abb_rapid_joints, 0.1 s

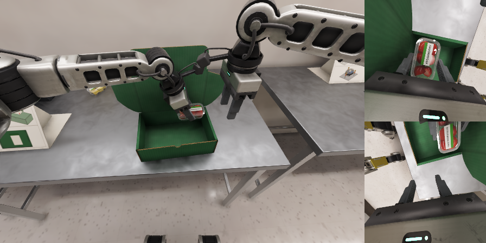R joints 96 38 -87 106 -84 95 -28, 417 -131 203, 0 0 -100, 99 11 0, 50. L joints 86 22 -92 92 -95 60 -14, 487 -27 127, 17 -40 -90, -98 -14 -12, 58. Torso joints 426. Base. Head 0 48. Camera 119 0 477, 67 0 -74, 0 -100 0
T_ROB_R: MoveAbsJ [95.6,38.2,-86.9,106.5,-83.8,95.1,-27.5], vmax, fine, tool0;
T_ROB_R: g_MoveTo 50.3;
T_ROB_L: MoveAbsJ [85.5,22.5,-92.4,91.5,-95.2,60.3,-13.8], vmax, fine, tool0;
T_ROB_L: g_MoveTo 57.7;
Set_torso [425.7];
Set_base [0.0,0.0,0.0];
Set_head [-0.1,48.1];

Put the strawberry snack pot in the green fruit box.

T_ROB_L: MoveAbsJ [83.5,22.3,-93.4,90.5,-96.8,58.6,-14.4], vmax, fine, tool0;
T_ROB_L: g_MoveTo 55.3;
